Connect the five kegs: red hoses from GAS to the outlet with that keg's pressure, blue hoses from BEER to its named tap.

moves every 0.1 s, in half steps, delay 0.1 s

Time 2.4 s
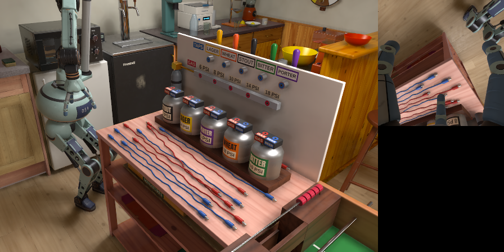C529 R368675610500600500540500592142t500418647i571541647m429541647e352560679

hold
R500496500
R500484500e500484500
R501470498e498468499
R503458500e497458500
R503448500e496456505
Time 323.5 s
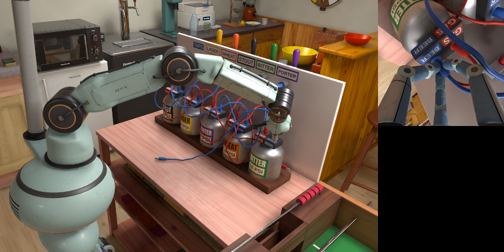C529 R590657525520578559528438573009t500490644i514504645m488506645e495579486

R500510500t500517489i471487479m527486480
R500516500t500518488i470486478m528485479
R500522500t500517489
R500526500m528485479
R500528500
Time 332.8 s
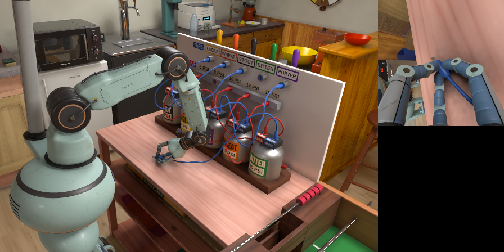C529 R472708557428564527560577478010t500488645i513504645m487504645e486585523

R488428480500520503500t500509495i482493489
R491412477499530504500
R493402474499536504500
R497402472501536506500
R502400473501536506500
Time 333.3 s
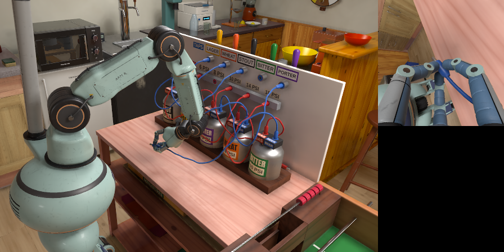C529 R470689552435563542552578465010t500488645i513504645m487504645e482567514

R506402474501534506500
R510400475501534506500
R512402476501536506500
R516402477502536504500
R524404478500536503500
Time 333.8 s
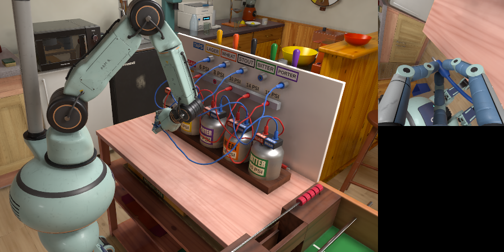C529 R473661545451560562534580450010t500488645i513504645m487504645e467544499

R531406482499536504500
R539410488501534506500i481494489
R550416493501534506500
R561422499499536504500
R570432506500536503500t500508496m519494490
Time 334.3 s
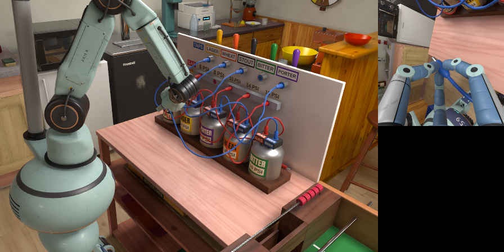C529 R483635541472559576512580442010t500488645i513504645m487504645e446530489

R578442513502536504500
R587454518502536504500
R593464523500538503500
R593472528500538503500
R594478531500538503500
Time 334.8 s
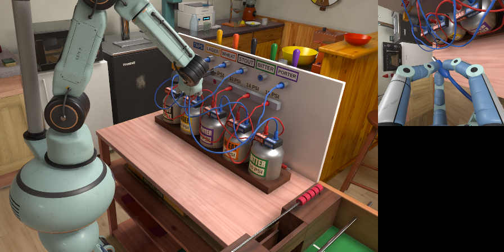C529 R506620545497559581489580441010t500488645i513504645m486504645e441527489

R594482531500538503500
R592484533500538503500
R594486534500538503500
R594490537500536503500m520495489
R595492540500536500500
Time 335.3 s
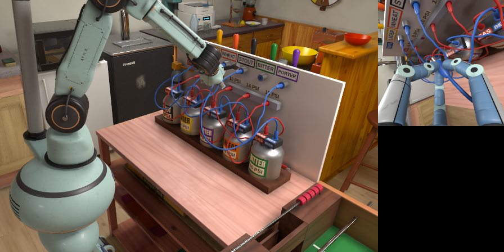C529 R533615554523559577466579449010t500488645i513504645m486504645e446530492

R593496541499538502500
R589504546500538503500i481493488
R588510550500538503500t500507496
R580518548499534502500
R564522542500524500500m520494489
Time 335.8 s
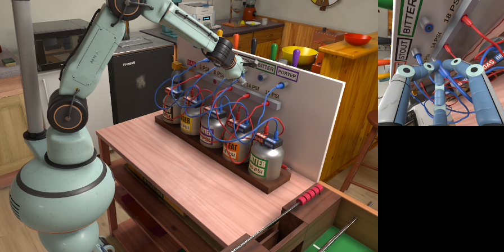C529 R560615567547560564447578466010t500488645i513504645m487504645e458538501

R548522532500516500500
R532520524
R517514514
Rt500507497
hold
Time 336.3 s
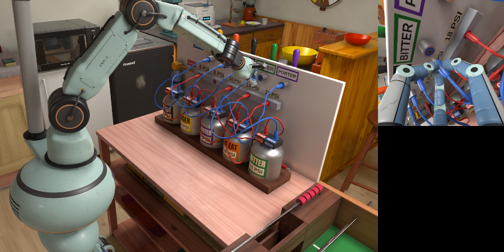C529 R570619573553561559444577471010t500488645i513504645m487504645e464543506

hold
R500500500500502500500i481494488
hold
hold
R505502504
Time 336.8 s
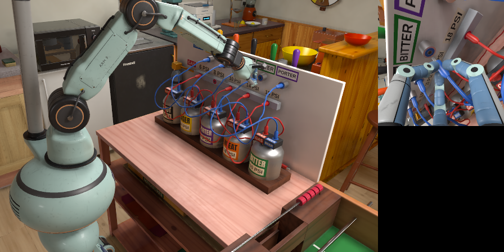C529 R570620573554561559444578472010t500488645i513504645m487504645e464543506

R509504510501502498500
R511504512501504498500m520494488
R509502510501504498500
R508500506
hold
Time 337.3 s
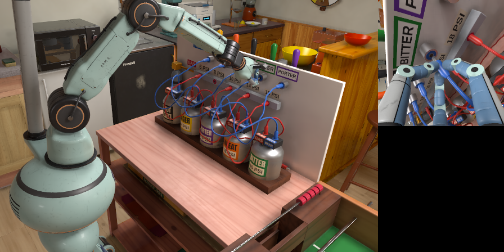C529 R572620575555560558444578473010t500488645i513504644m487504645e465545507

R505500504
R509500508i480494489
R512502510
R514500512
R515498510m520495489
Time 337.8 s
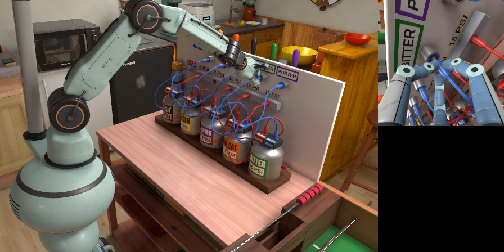C529 R574620577556560558444578474010t500488645i513504645m487504645e467547508

R517498511t500506497i481494489
R512502510
Rt500505498
Rt500504498m519493489
hold
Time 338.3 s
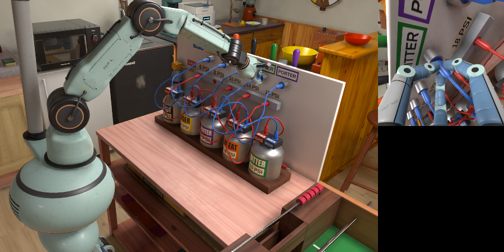C529 R576620579555560558444578473010t500490644i513506645m487506645e468548509

hold
R506500505t500507497i476490485m524490485
R508500506t500513493i470487478m530486478
R512500510t500514492i469486476m531486476
R515500513
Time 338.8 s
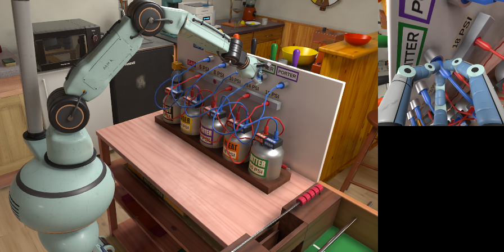C529 R576620579555560558444578473009t500490644i513505645m487506645e468549509

R518500515t500511493m530486477
R522502518t500516489i473486481m527486481
R520502517i473485480
hold
R518504515t500513491
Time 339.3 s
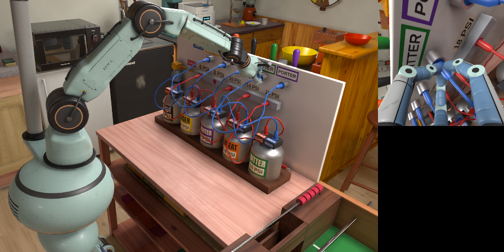C529 R577619579555560558443578473007t500495642i513507644m487508644e469550510

hold
Rm528484480
hold
hold
hold
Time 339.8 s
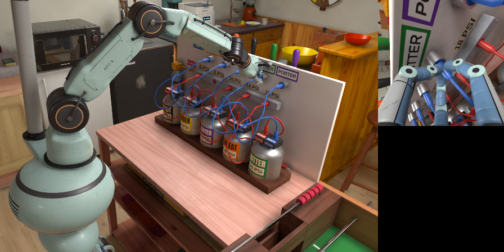C529 R578619580555560558443578473007t500495641i512507644m487508644e470550510

hold
hold
hold
hold
hold
R504500501t500506497i485491492m515491492
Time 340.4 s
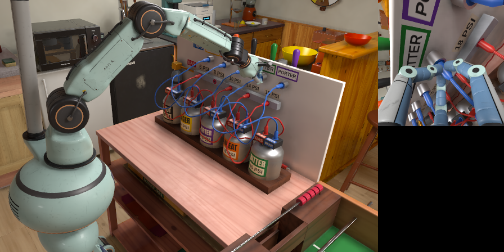C529 R578619580555560558443578473007t500495641i512507644m487508644e470550510

R497496495t500501500i499500500m501500500
R497496495t500498500i501501500m499502500
R497494495t500496499i503502499m497502499
R492488491i503502499m498502499
R486480486t500497500
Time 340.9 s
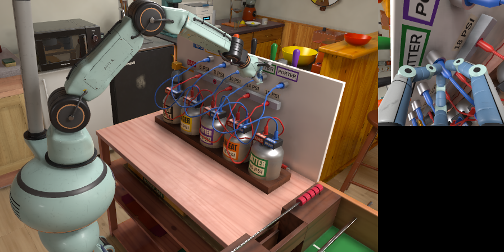C529 R577619579556560558444578474012t500493641i515508645m484509645e468548509

R476470475t500496501i501501500
R467460465t500492503i501501501m499501501
R452448452t500490504i502501501m498501501
R439440442t500491504i502501502m498501502
R435438438i502501501
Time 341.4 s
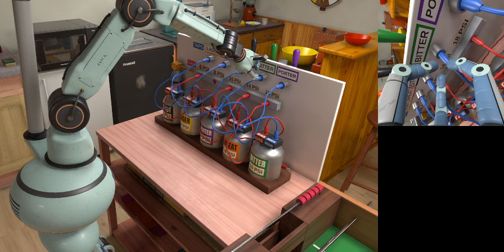C529 R569609571556559558444579474022t500484644i517510645m482511645e459539504

R433442437t500497501m499500501
R430444437
R430448437
R438458446
R449470458t500499501
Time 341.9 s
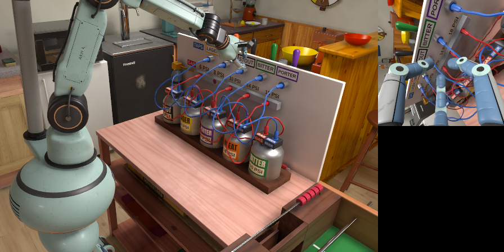C529 R549592552556559558444579474028t500478646i519511646m481511647e433525491

R466482472
R480490483
R492496494499500502500
hold
hold
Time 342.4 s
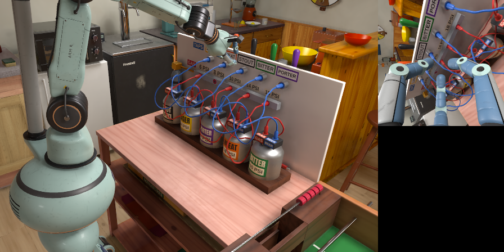C529 R543588547556560558444578474029t500477647i519511646m481511647e427523489

R500500500
B500498500
B500494500
B501490500
B501486500
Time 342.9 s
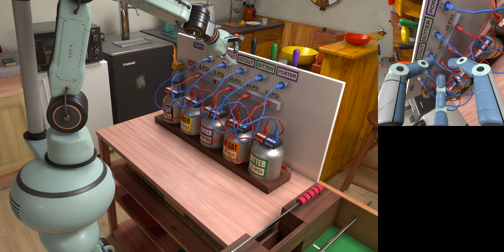C529 R543588546556560558444578474029t500477647i519511646m481511647e429523487

B501482501
B501478501
B501474501
B502471501
B502469501
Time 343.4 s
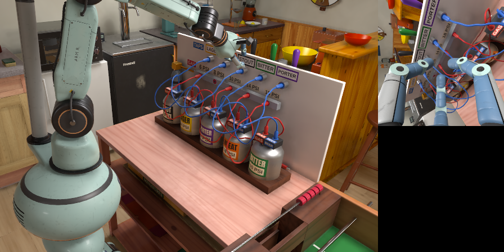C529 R550588539556560558444578473029t500477647i519511646m481511647e435523480

B502467500
B502465500
B502464501
B502463501
B502462501
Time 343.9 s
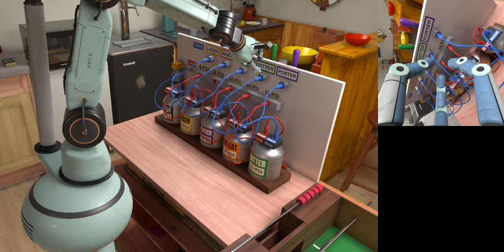C529 R563588525555560558444578473029t500477647i519511646m481511647e448523467

B502462501
B502463501
B502464501
B502466501
B502467501
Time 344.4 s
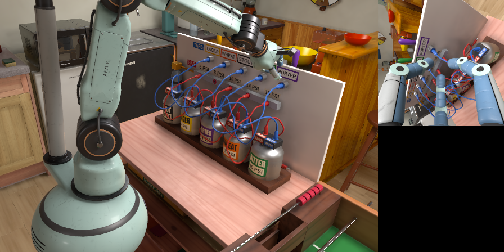C529 R578588509555560558444578473029t500477647i519511646m481511647e464523449

B502469501
B502472501
B501476501
B501479500
B501483500
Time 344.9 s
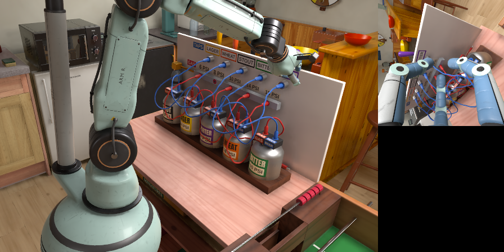C529 R588588499555560559444578473029t500477647i519511646m481511647e473523440

B501486500
B500490500
B500495500
hold
hold
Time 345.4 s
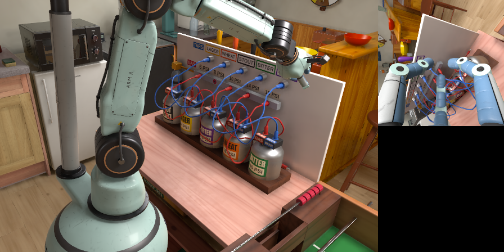C529 R592588494555560559444578473029t500477647i519511646m481511647e477523435

hold
hold
R498506490496498499500t500498500i502501501m498501500
R494512485493494496500
R495516488488490493500
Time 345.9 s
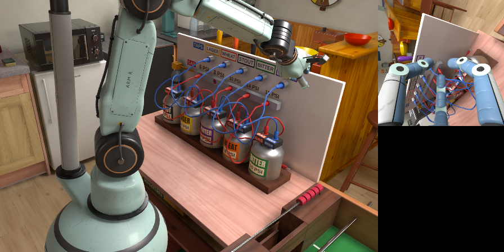C529 R592589494555560558444578472030t500477647i519511646m480511647e477523435

R498518493485486490500
R503522497480482486500i501500500
R505524497477478484500
R507526498477476484500
R506524499477474484500
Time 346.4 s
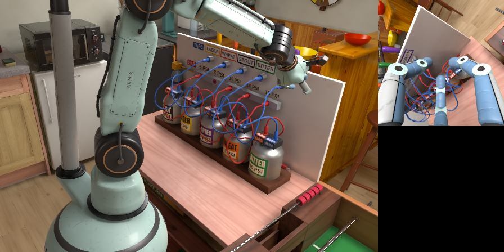C529 R591594491553563556459577452033t500475647i521512647m479512647e479524435

R506524499477474484500
R507524501477474484500
R507524504477474484500
R507522504477474484500
R507522501479474485500
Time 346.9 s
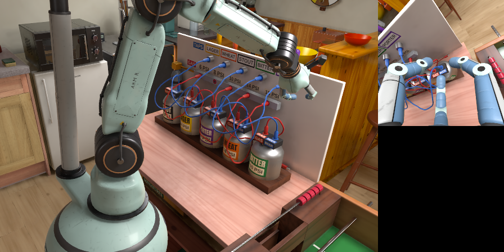C529 R593601492550567555485569429033t500475647i522512647m479512647e484525437

R507522501480472483500
R507524504480472483500
R507524504480472483500
R507522504480472483500
R509522502480474483500
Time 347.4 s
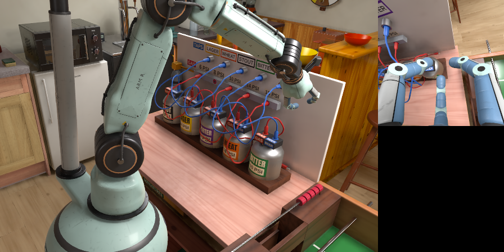C529 R595607492546571554516553417033t500475647i522512647m479512647e489527438

R510522503480474483500
R509522505482472485500
R507524504482470485500
R507522504482472485500
R509522505482472485500
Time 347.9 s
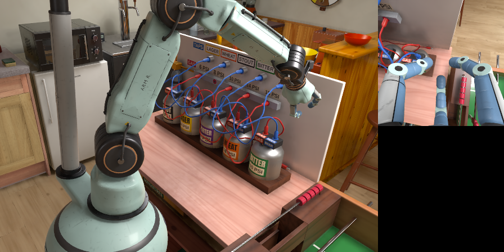C529 R597614493543574552545532417033t500475647i522512647m479512647e494529440

R509522505482470485500
R507524504482470485500
R507522504483470483500
R508522506483470483500
R508522506483472486500
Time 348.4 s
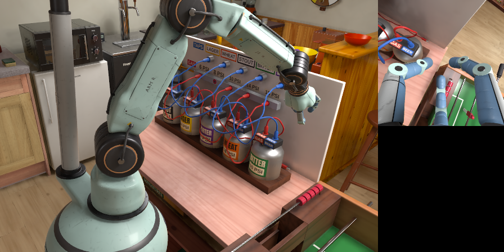C529 R599620494540576551571510430033t500475647i522512647m479512647e499532441

R509522505483470486500
R509522505484470484500
R507522504484470484500
R506522505483470483500
R508522506484470484500
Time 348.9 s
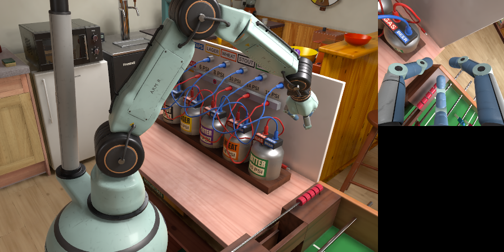C529 R602626496537579550587489453033t500475647i522512647m479512647e505535443

R508522506484468484500
R509522505484468484500
R509522505484470484500
R508522506486470486500
R508522506486468486500
